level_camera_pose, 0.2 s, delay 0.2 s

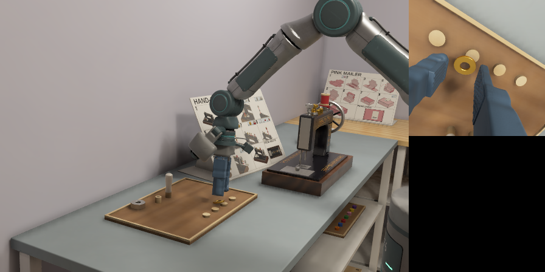R 64 470 1331, -4 99 -15, -27 -16 -95, 38. Base. Camera 521, 1 23 97, 100 -5 0
R516617583496599485473484405038 B500500500

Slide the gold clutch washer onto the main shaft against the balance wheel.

R514618583492599489438487422038
